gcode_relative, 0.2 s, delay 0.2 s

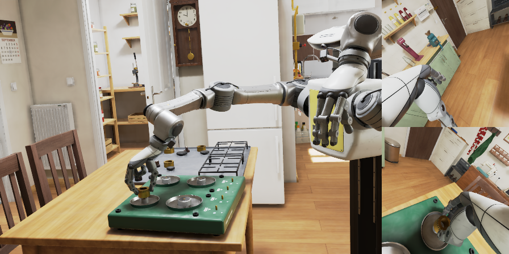R 834 33 112, -1 -1 -100, 99 -12 -1, 31, tips 15 27 134, 25 75 135, 6 74 135, -11 47 60. L 472 570 352, 0 -1 -100, -85 -53 0, 104, tips 9 10 133, 25 -112 135, 6 -113 135, -11 -113 131. Base. Camera 960 1299 539, -23 -96 -18, -97 25 -8

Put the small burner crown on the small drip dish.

T1 G91 G1 X0.0 Y-0.7 Z-0.3 A0.0 B0.0 C0.0 S16.4
T1 M100 (thumb) -1.5 0.0 0.0
